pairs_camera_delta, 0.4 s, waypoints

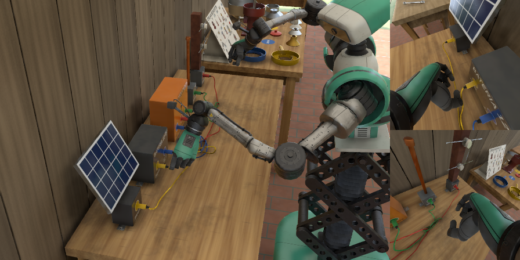R 160 -284 1919, -34 89 31, -28 -41 87, 15, tips 17 26 106, 17 68 108, 6 43 75, -10 40 67, -22 39 59. L -75 111 1527, -34 59 73, 22 -71 67, 15, tips 17 -26 107, 17 -68 108, 7 -43 74, -10 -40 66, -21 -39 59. Base. Camera 1807, 0 -85 -53

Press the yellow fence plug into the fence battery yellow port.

R: position x=+0 y=+0 z=+0 grip=+1 thumb thumb_x=+0 thumb_y=+0 thumb_z=+0 index index_x=+0 index_y=+0 index_z=+0 middle middle_x=+0 middle_y=+0 middle_z=+0 ring ring_x=+0 ring_y=+0 ring_z=+0 little little_x=+1 little_y=+0 little_z=+0 | L: position x=+11 y=-5 z=-7 rotation rx=-1.4 ry=+1.1 rz=+1.1 grip=+2 thumb thumb_x=-1 thumb_y=+3 thumb_z=+0 index index_x=-1 index_y=-2 index_z=+0 middle middle_x=+0 middle_y=+0 middle_z=+0 ring ring_x=+0 ring_y=+0 ring_z=+0 little little_x=+0 little_y=+0 little_z=+0 | base forward=+0 left=+0 turn_left=+0.0
